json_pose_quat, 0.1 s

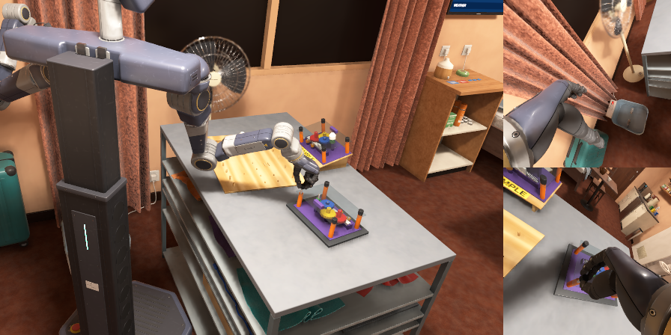R 272 -571 111, 0 0 -100, 54 -84 0, 7, tips 14 36 124, 24 59 125, 5 57 124, -10 43 56, -22 42 51. L 367 495 325, 0 0 -100, -100 0 0, 96, tips 15 12 123, 21 -106 124, 4 -106 125, -13 -107 122, -28 -104 102. Base. Camera -1013 -669 924, 84 19 -52, 28 -96 10
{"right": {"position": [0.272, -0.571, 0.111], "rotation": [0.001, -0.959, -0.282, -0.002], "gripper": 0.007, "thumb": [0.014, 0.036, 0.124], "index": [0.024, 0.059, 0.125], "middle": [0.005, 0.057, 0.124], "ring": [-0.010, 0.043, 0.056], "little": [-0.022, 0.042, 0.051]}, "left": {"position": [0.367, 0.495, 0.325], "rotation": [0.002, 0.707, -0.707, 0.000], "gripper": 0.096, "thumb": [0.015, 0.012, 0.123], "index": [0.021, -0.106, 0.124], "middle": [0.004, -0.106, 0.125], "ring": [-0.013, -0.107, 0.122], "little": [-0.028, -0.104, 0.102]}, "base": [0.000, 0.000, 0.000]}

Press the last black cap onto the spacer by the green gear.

{"right": {"position": [0.272, -0.571, 0.107], "gripper": 0.000, "thumb": [0.017, 0.057, 0.115], "index": [0.021, 0.045, 0.120], "middle": [0.005, 0.048, 0.120], "ring": [-0.010, 0.042, 0.056], "little": [-0.021, 0.041, 0.052]}, "left": {"rotation": [0.001, 0.707, -0.707, 0.000]}}
